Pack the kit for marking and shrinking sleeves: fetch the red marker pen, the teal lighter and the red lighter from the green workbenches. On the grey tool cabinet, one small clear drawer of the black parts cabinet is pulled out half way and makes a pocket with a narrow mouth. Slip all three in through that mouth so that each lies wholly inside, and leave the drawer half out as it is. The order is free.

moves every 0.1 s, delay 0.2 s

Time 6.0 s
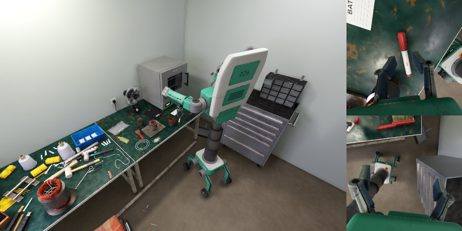C537 R619717676492599515588500547116e680609636 L516817659503598520599500483036e481699605

L499523487e501520499
L501523496e503522500
L501519499
L500513500
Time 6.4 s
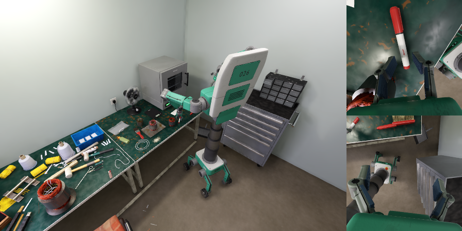C537 R618717676492599515588500547116e680609636 L515825650503598517599500483036e479703602

L500508499
L501503499
hold
hold
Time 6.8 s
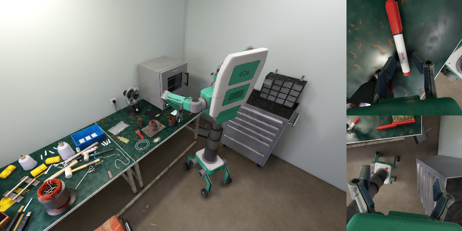C537 R619717676492599515588500547116e680609636 L515831650503598517598500483036e480709602

L500499499500500500464
hold
hold
L501498499
hold
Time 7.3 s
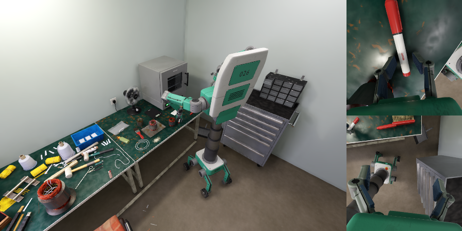C537 R618717676492599515588500547116e680609636 L515831650503598517598500483036e480709602

hold
hold
hold
hold
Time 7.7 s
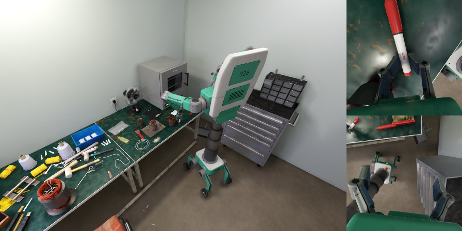C537 R619717676492599515588500547116e680609636 L515831650503598517598500483017e480709602

hold
L500491499
L500483499
L501471499
L501462499500499500500
L501452500500498500500e491466493
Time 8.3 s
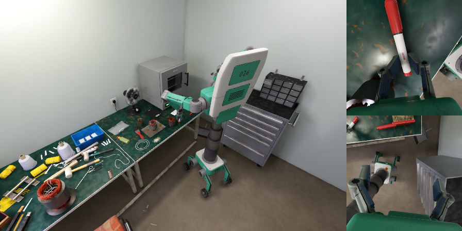C537 R618717676492599515588500547116e680609636 L515828651503598517598500483017e479707602

L501447499500497500500e491464490
Re500502504 L502445499501496500500e492463488
L501445500502495501500e494463487
L502445499501494501500e495466486
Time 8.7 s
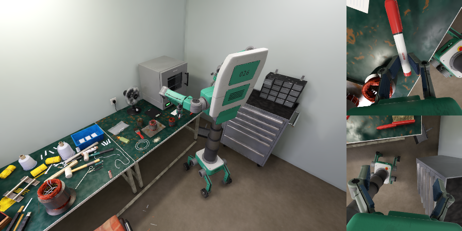C537 R619717676492599515588500547116e680609636 L515809651502598518599500485017e475693599

L502443500501493500500e497463485
L502445500502492500500e499465485
L502445501502492500500e499466483
L502444501502492500500e500470483
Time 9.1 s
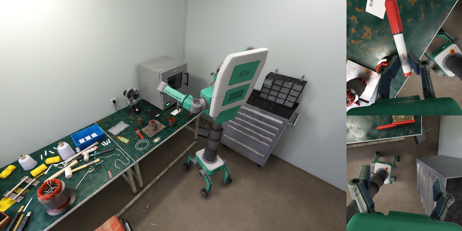C537 R618717676492599515588500547116e681610636 L515783651500598521600501496017e473673590

L502444501502493500500
L503445501501493501500
L503445501501492501500
L503444501502492500500
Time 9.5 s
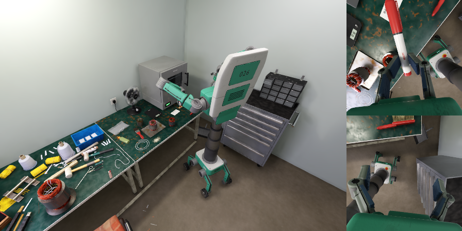C537 R618717676492599515588500547116e681609636 L516762651497597524600501506017e472662584

L503445502502493500500
L503445502502493500500
L503445502502492501500
L504444502502492501500
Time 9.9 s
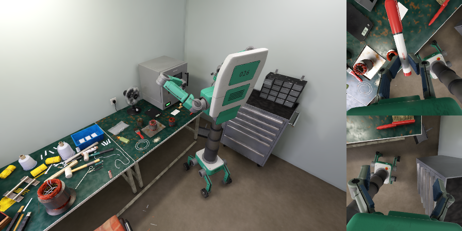C537 R618717676492599515588500547116e681609636 L517739652494596526599502517017e475650576

L505445502502493500500
L505445503502493500500
L504445503502492501500
L504444503502492501500
